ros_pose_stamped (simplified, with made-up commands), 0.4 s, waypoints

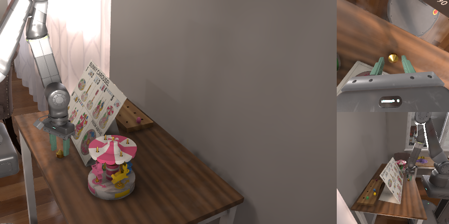R 321 -97 833, 0 0 -100, -49 87 0, 50. Base. Camera 10 -1172 1570, 53 72 -45, 83 -55 10
pose: {position: {x: 0.3214, y: -0.0967, z: 0.8328}, orientation: {x: 0.252, y: -0.968, z: 0.000, w: 0.001}}
gripper: {position: 0.0498}
base: {forward: 0.0000, left: 0.0000, turn_left: 0.000}

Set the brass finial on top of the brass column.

pose: {position: {x: 0.3208, y: -0.0976, z: 0.8160}, orientation: {x: 0.252, y: -0.968, z: 0.000, w: 0.001}}
base: {forward: -0.0001, left: -0.0001, turn_left: 0.000}
